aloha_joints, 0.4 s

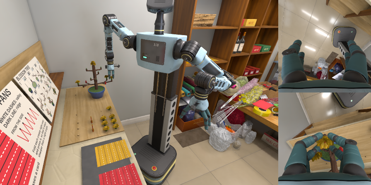R joints 2 127 -97 119 23 8 16, 38 -539 202, -1 0 -100, 69 73 0, 10, tips 20 -12 129, 19 15 130, -19 19 131, -19 -18 131. L joints -39 43 40 139 59 -110 102, 259 397 286, 0 0 -100, 0 -100 0, 112, tips 19 66 131, 19 -66 131, -19 -66 131, -19 66 131. Torso joints 851. Base. Camera 897 556 751, -68 -57 -47, -65 76 2
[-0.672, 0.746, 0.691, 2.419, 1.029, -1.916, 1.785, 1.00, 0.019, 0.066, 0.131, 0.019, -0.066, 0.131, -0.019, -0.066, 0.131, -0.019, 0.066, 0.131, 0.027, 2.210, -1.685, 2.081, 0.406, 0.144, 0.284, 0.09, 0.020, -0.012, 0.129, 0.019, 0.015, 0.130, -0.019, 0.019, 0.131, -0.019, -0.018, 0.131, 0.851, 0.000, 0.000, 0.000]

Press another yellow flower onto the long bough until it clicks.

[-0.672, 0.746, 0.690, 2.420, 1.029, -1.916, 1.786, 1.00, 0.019, 0.066, 0.131, 0.019, -0.066, 0.131, -0.019, -0.066, 0.131, -0.019, 0.066, 0.131, 0.031, 2.195, -1.685, 2.071, 0.407, 0.138, 0.284, 0.00, 0.019, -0.003, 0.126, 0.019, 0.000, 0.123, -0.019, 0.001, 0.123, -0.019, 0.000, 0.123, 0.851, 0.000, 0.000, 0.000]
